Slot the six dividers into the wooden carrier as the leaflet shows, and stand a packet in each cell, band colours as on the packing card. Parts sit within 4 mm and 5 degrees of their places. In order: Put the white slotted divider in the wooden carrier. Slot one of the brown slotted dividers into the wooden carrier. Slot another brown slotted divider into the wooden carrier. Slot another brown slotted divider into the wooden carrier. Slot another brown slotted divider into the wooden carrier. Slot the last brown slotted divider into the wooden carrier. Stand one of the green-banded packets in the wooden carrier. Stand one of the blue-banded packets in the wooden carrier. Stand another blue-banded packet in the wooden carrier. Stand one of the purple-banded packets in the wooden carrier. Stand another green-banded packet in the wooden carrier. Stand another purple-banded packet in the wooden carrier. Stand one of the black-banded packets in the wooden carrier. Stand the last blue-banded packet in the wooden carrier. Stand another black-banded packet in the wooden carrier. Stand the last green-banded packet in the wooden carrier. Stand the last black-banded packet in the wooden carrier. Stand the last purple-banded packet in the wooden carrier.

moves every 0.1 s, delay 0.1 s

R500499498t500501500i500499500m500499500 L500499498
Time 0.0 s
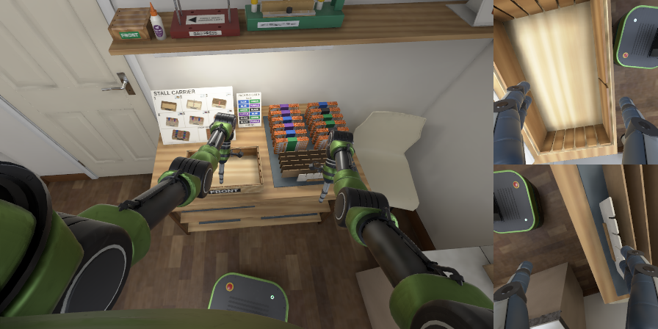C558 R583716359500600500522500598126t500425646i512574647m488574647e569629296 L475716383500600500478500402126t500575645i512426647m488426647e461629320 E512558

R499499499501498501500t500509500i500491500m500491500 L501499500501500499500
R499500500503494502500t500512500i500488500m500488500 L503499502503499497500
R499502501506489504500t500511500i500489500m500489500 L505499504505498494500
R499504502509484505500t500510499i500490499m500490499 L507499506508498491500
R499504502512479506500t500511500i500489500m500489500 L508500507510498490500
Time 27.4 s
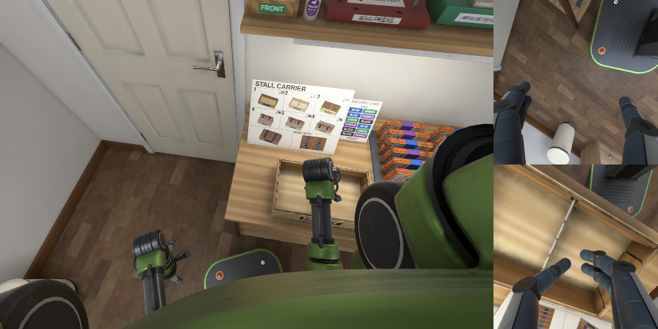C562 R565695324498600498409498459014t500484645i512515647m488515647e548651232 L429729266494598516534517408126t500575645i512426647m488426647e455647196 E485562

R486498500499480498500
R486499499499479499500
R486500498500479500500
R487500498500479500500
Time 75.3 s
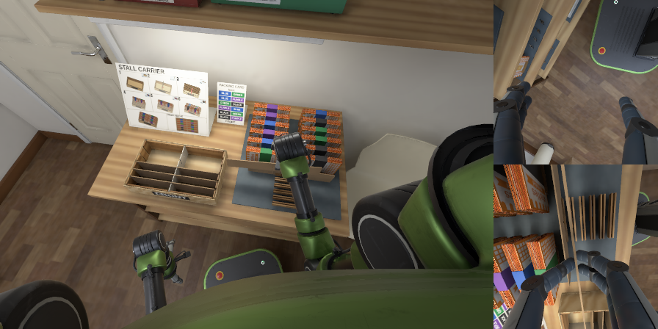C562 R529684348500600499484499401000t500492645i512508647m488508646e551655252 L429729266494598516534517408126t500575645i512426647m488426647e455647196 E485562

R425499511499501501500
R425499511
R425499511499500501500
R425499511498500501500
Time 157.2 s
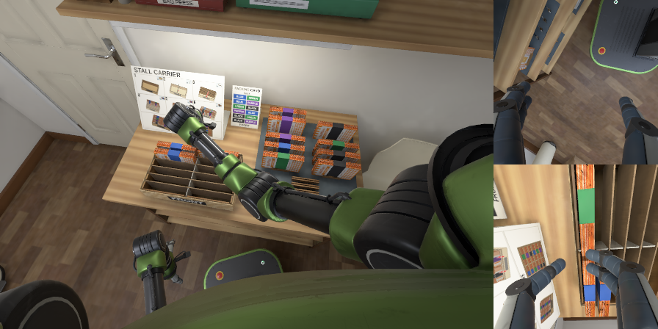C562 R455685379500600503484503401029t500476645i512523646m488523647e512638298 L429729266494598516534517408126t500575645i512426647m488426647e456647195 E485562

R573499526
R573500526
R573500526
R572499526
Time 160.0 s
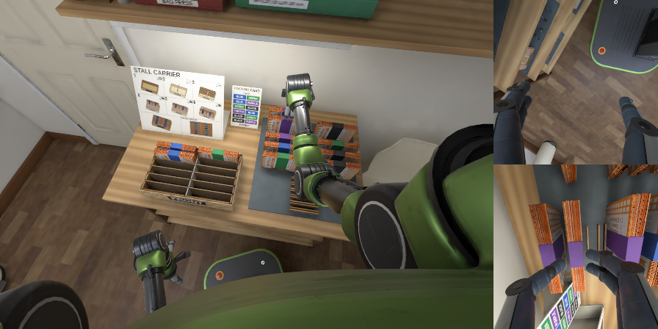C562 R547688413500600500483500401029t500476645i512523646m488523647e547641310 L429729266494598516534517408126t500575645i512426647m488426647e456647195 E485562

R499508498
R499516498500501500500
R499522498
R499522499
R500515499
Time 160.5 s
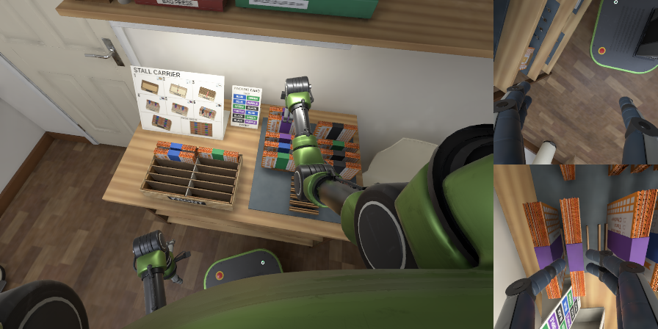C562 R546691413500600500483500402029t500476645i512523646m488523647e547641309 L429729266494598516534517408126t500575645i512426647m488426647e456647195 E485562

R500508499
hold
hold
hold
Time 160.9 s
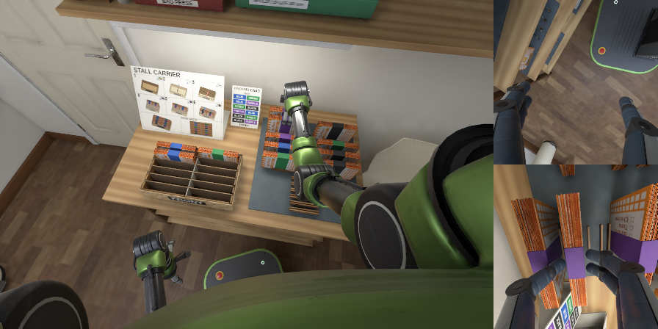C562 R546696413500600500482500402029t500476645i512523646m488523647e547641309 L429729266494598516534517408126t500575645i512426647m488426647e456647195 E485562

Rt500503500i500497500m500496500
Rt500504500i500496500m500495500
Rt500504500m500495500
Rt500504500i500496500m500495500
Rt500499500i500496500m500499500
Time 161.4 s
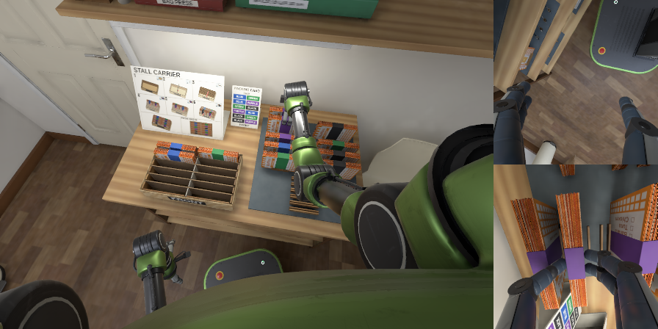C562 R546697413500600500482500402023t500479645i512520646m488519647e547641309 L429729266494598516534517408126t500575645i512426647m488426647e456647195 E485562

Ri500496500
Rt500504499i500498500m500496499
Rt500510497i500497499m500493498
R500498499t500513496i500495498m500491497
R500491499i500494497
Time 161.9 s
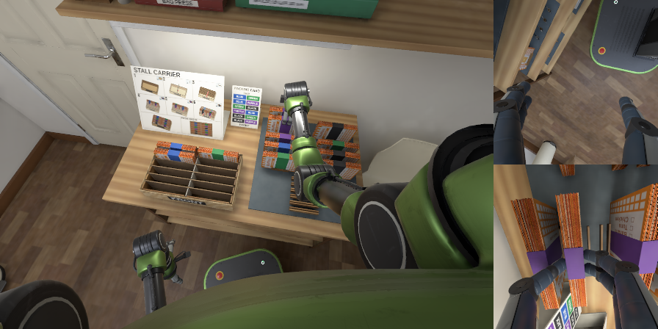C562 R546697413500600500482500402021t500480645i512518647m488518647e547641309 L429729266494598516534517408126t500575645i512426647m488426647e456647195 E485562

R500482499i500492497m500490496
R500472498502500500500
R499463495504501499500m500490497
R498453490508501498500
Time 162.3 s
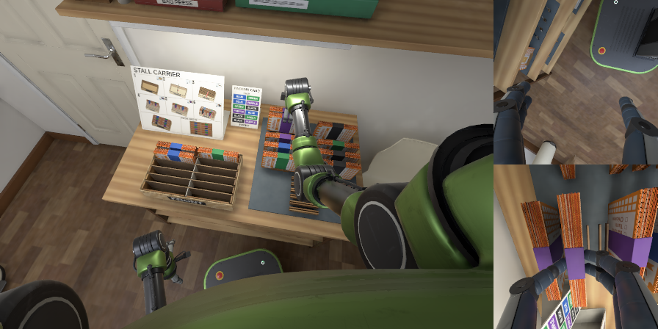C562 R546691413500600501482501402020t500481645i512518646m488518647e547641309 L429729266494598516534517408126t500575645i512426647m488426647e456647195 E485562

R496445485512502498500
R493443481513502497500
R487445478513502498500
R475457474509502498500
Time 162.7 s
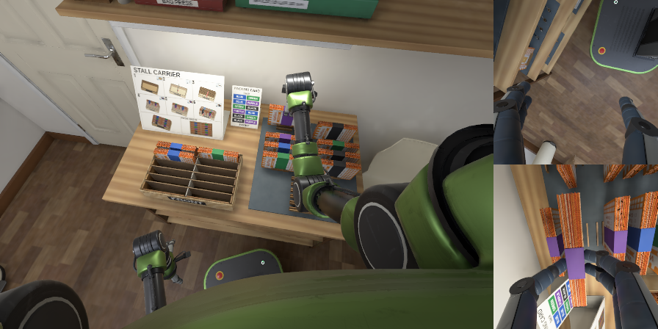C562 R545677410502599511481511403020t500481645i512518646m488518647e546645302 L429729266494598516534517408126t500575645i512426647m488426647e456647195 E485562

R464471470504501499500
R452484466500500499500
R445492463497499500500
R440496462495499500500
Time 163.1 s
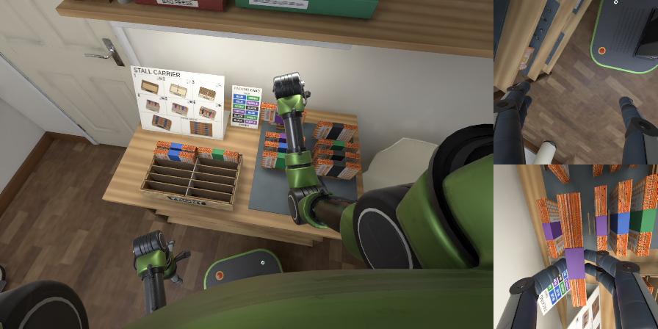C562 R533666400504598518480519404020t500481645i512518646m488518647e543648296 L429729266494598516534517408126t500575645i512426647m488426647e455647195 E485562

R439498461494499501500
R438499461494499501500
R438499460494499501500
R438499460494499500500
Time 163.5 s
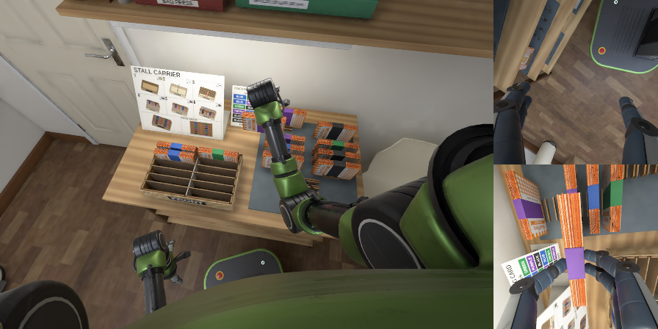C562 R514665388504599513481513403020t500481645i512518646m488518647e537649291 L429729266494598516534517408126t500575645i512426647m488426647e456647195 E485562

R438498460494500500500
R438498461495500500500
R438498461495499501500
R439499461495499501500
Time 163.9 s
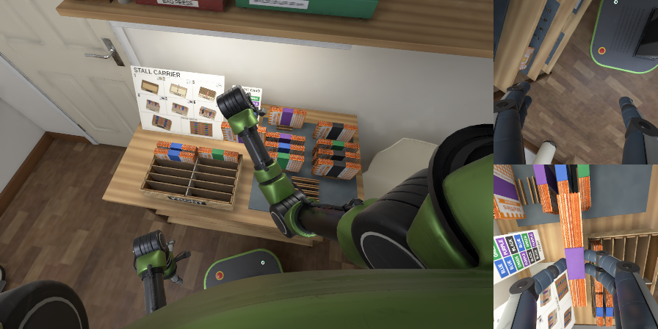C562 R496665377504600507481508402020t500481645i512518646m488518647e531649289 L429729266494598516534517408126t500575645i512426647m488426647e456647195 E485562

R441499462494499501500
R447499466495499501500
R454500471495499500500
R465508479496500499500
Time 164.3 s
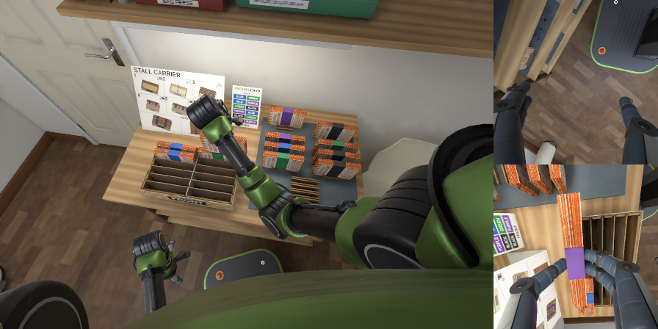C562 R475665365503600502482502402020t500481645i512518646m488518647e524647289 L429729266494598516534517408126t500575645i512426647m488426647e456647195 E485562

R475515486497500498500
R485522492498500497500
R491522496499500496500
R496516498
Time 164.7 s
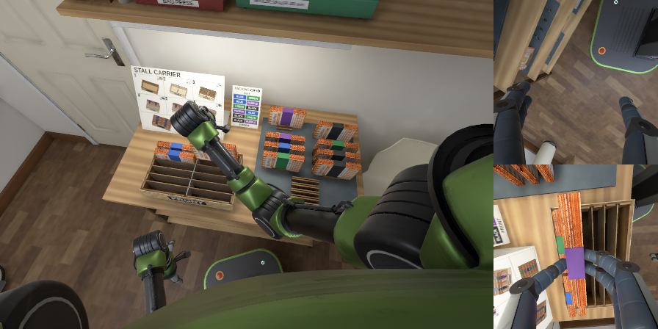C562 R467670360506600498482499402020t500481645i512518646m488518647e519646288 L429729266494598516534517408126t500575645i512426647m488426647e456647195 E485562

R498509499
hold
hold
R501499499
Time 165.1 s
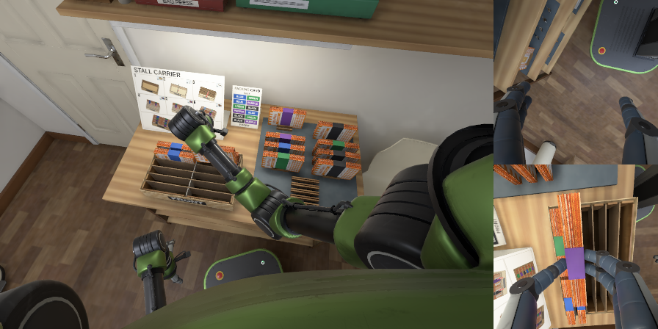C562 R466674360508600498482499402020t500481645i512518646m488518647e519645288 L429729266494598516534517408126t500575645i512426647m488426647e456647195 E485562

hold
hold
hold
R502499499
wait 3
R501505500
R501510501
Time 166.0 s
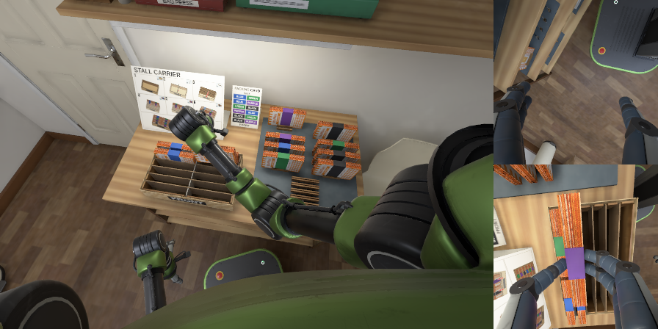C562 R466674360508600498482499402020t500481645i512518646m488518647e519646288 L429729266494598516534517408126t500575645i512426647m488426647e456647195 E485562

R501514501499499501500
R500514500
R498513500
R498512499500500501500
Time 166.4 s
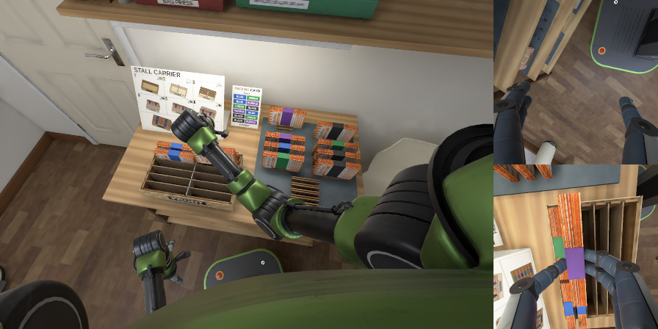C562 R466678361507600497483499401020t500481645i512518646m488518647e520646288 L429729266494598516534517408126t500575645i512426647m488426647e456647195 E485562

R500513499502500503500
R504516497503500504500
R507521496504500505500
R508525495504500506500
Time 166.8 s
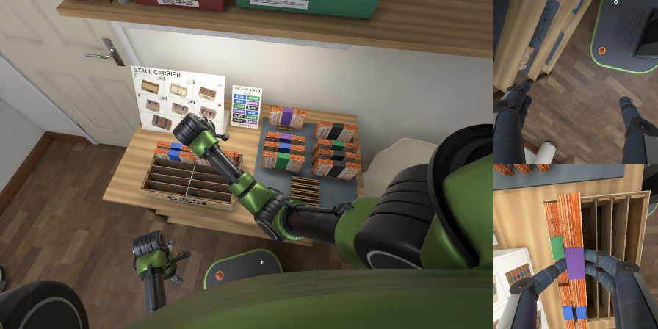C562 R466682361505600498483499401020t500481645i512518646m488518647e521647286 L429729266494598516534517408126t500575645i512426647m488426647e456647195 E485562

R506528495504500504500
R504528495504500502500
R502525496
R501521497
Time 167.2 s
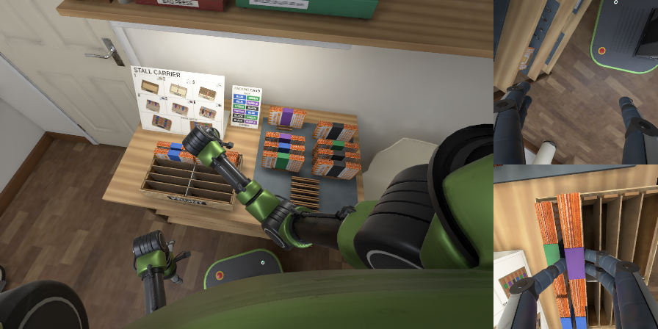C562 R467691360501600503483503401020t500481645i512518646m488518647e526650282 L429729266494598516534517408126t500575645i512426647m488426647e456647196 E485562

R500513498
R500506499
hold
hold
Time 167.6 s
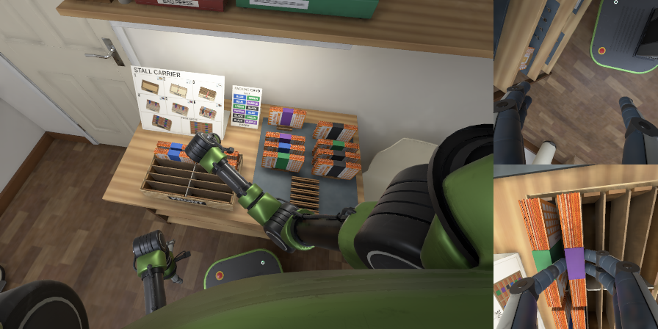C562 R468696359501600504483504402020t500481645i512518646m488518647e527650281 L429729266494598516534517408126t500575645i512426647m488426647e456647196 E485562

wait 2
Rt500507498i500494498m500492497
R501499499t500502499i500498499m500497499
R501498499t500499500i500501500m500501500
R501497499t500498500i500502500m500502500
R501492499t500497500i500504500m500504500
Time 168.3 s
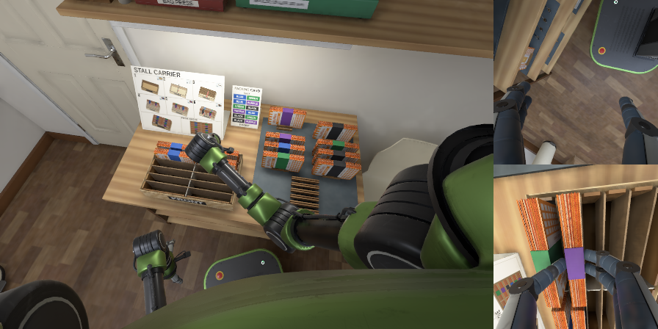C562 R468696359501600504483504402022t500480645i512519646m488518647e527650281 L429729266494598516534517408126t500575645i512426647m488426647e456647196 E485562

R501486499
R504476500i500502500
R509469500
R524472501m500502500
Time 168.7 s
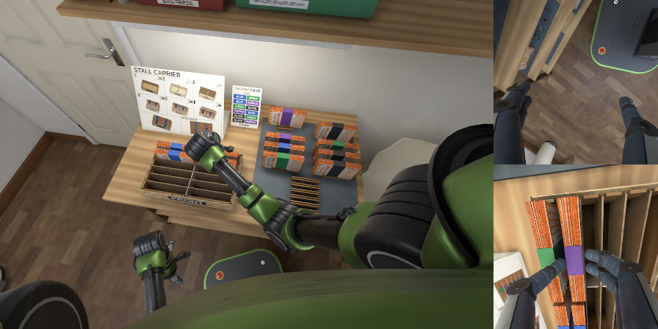C562 R468693359501600504483504402028t500477645i512522646m488522647e527650281 L429729266494598516534517408126t500575645i512426647m488426647e456647196 E485562

R540481502m500501500
R556490504499500500500
R566495505t500499500
R572498505499500500500i500501500
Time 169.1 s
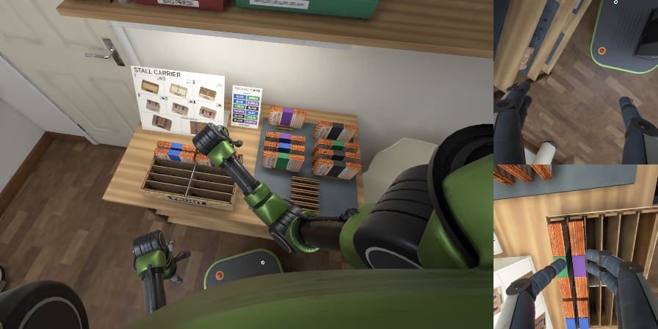C562 R476686360500600504483504402029t500477645i512522646m488523647e532652279 L429730266494598516534517408126t500575645i512426647m488426647e456647196 E485562

R575499505499500500500
R576499505499500500500
R576499504499500500500
R576500504
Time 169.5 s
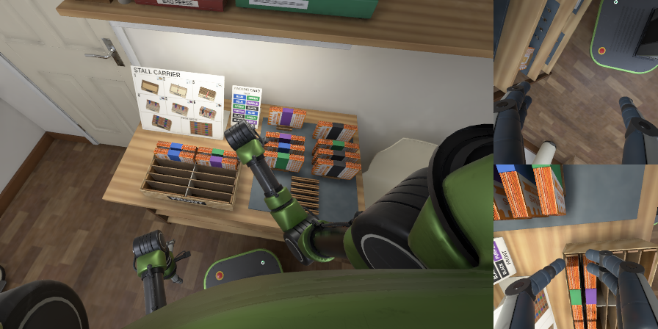C562 R501685362500600502483502401030t500476645i512523646m488523647e541654272 L429729266494598516534517408126t500575645i512426647m488426647e456647196 E485562

R575500504499500499500
R570500504499500499500
R562501504
R548506503
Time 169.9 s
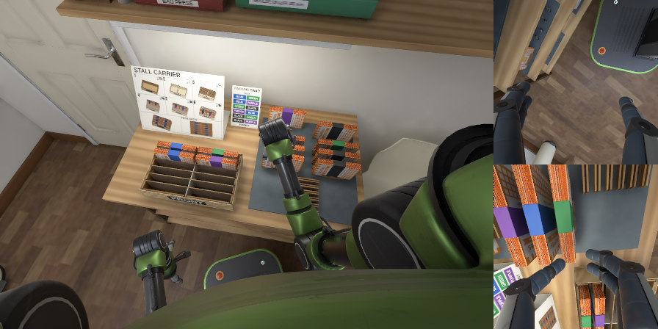C562 R524685363500600501483501401030t500476645i512523646m488523647e547655267 L429729266494598516534517408126t500575645i512426647m488426647e456647196 E485562

R534510502
R519509500
hold
R503501499499500500500
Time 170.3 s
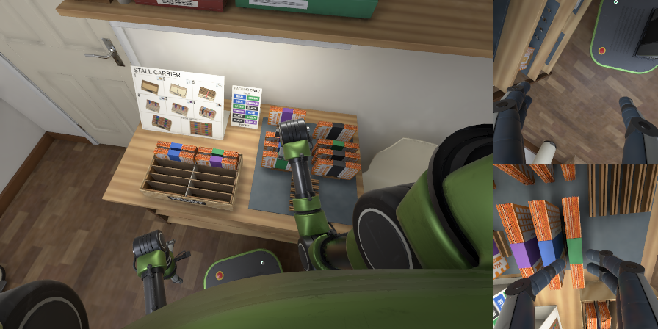C562 R537688364500600500483500401030t500476645i512523646m488523647e548655264 L429729266494598516534517408126t500575645i512426647m488426647e455647196 E485562

R501500499
hold
hold
hold
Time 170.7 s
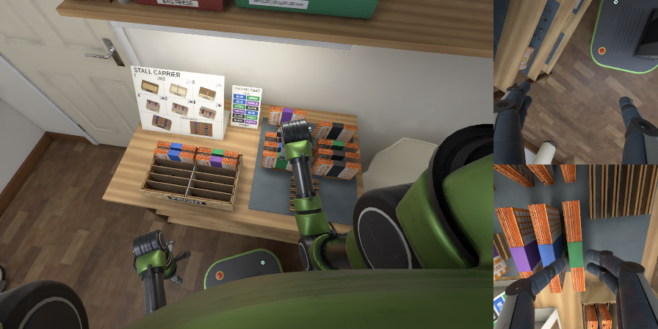C562 R538688364500600500483500401030t500476645i512523646m488523647e548655265 L429729266494598516534517408126t500575645i512426647m488426647e456647196 E485562

hold
hold
R499499499
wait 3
R500508500
R500517500501500500500
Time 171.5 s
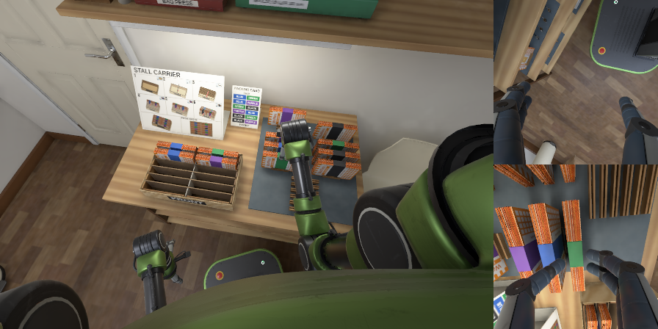C562 R538688364500600499483499401030t500476645i512523646m488523647e548655265 L429729266494598516534517408126t500575645i512426647m488426647e456647196 E485562

R500523499
R500522499
R500516498
hold
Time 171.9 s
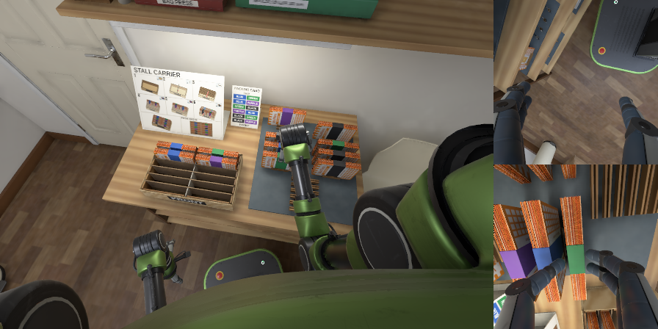C562 R538694364500600500483500401030t500476645i512523646m488523647e548655263 L429729266494598516534517408126t500575645i512426647m488426647e456647196 E485562

hold
hold
hold
Rt500503500i500496500m500495499
Rt500504500m500494499
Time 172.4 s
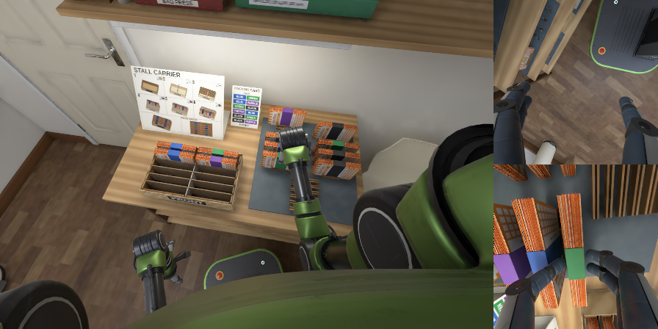C562 R538697364500600500483500401030t500476645i512523646m488523647e548655262 L429729266494598516534517408126t500575645i512426647m488426647e456647196 E485562

Rt500504500i500496500
Rt500504500i500496500m500495500
Rt500499500i500496500m500501500
Rt500501500i500501500m500500501
Rt500504499i500498499m500497499
Rt500509497i500495498m500494498
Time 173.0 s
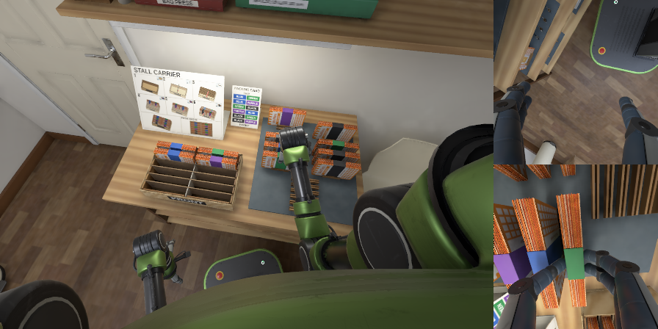C562 R538696364500600500483500401024t500479646i512519647m488519647e548655263 L429729266494598516534517408126t500575645i512426647m488426647e456647196 E485562

R500498500t500511496i500492497m500491497
R500491500
R500482500i500492498
R500472499
R500463499
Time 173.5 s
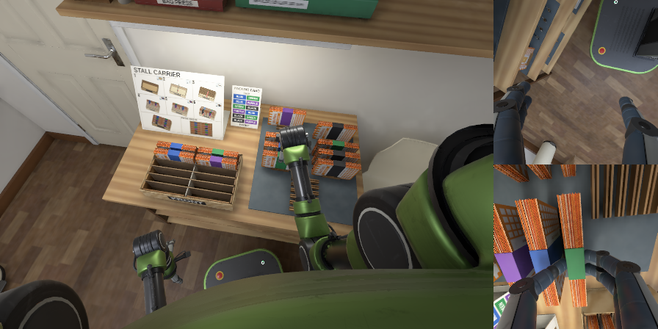C562 R538695364500600500483500401020t500481645i512519646m488518647e548655263 L429729266494598516534517408126t500575645i512426647m488426647e455647196 E485562

R500452499500501500500
R499443499500502500500
R494441499500503500500
R486445498
